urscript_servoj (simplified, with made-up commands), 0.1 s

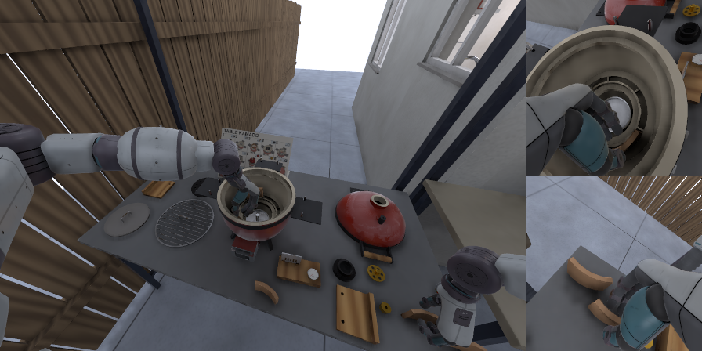R joints -46 117 23 118 93 -56 -136, 443 -422 59, 33 0 -94, -94 1 -33, 29, tips 21 33 153, 34 82 155, 9 83 154. L joints 104 60 -100 118 76 -66 28, 562 224 178, -37 20 -91, -75 50 42, 24, tips 21 -35 153, 34 -79 154, 9 -80 154. Torso joints 498. Base. Head 16 41. Camera 185 24 733, 72 21 -66, 28 -96 0
right: servoj([-0.8018, 2.0474, 0.3934, 2.0645, 1.6277, -0.9781, -2.3719])
right: rq_move(194)
right: set_thumb([0.021, 0.033, 0.153])
right: set_index([0.034, 0.082, 0.155])
right: set_middle([0.009, 0.083, 0.154])
left: servoj([1.8104, 1.0462, -1.7444, 2.0585, 1.3192, -1.1538, 0.4916])
left: rq_move(204)
left: set_thumb([0.021, -0.035, 0.153])
left: set_index([0.034, -0.079, 0.154])
left: set_middle([0.009, -0.080, 0.154])
set_torso([0.498])
set_base([0.000, 0.000, 0.0000])
set_head([0.2871, 0.7210])

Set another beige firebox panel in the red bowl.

right: servoj([-0.8044, 2.0480, 0.3939, 2.0624, 1.6272, -0.9749, -2.3726])
right: rq_move(215)
right: set_thumb([0.021, 0.038, 0.153])
right: set_index([0.034, 0.075, 0.155])
right: set_middle([0.009, 0.078, 0.154])
left: servoj([1.8540, 1.0294, -1.7184, 2.0659, 1.3781, -1.2026, 0.4422])
left: rq_move(191)
left: set_thumb([0.021, -0.032, 0.153])
left: set_index([0.034, -0.083, 0.154])
left: set_middle([0.009, -0.083, 0.154])
set_base([0.000, 0.000, -0.0001])
set_head([0.2859, 0.7208])
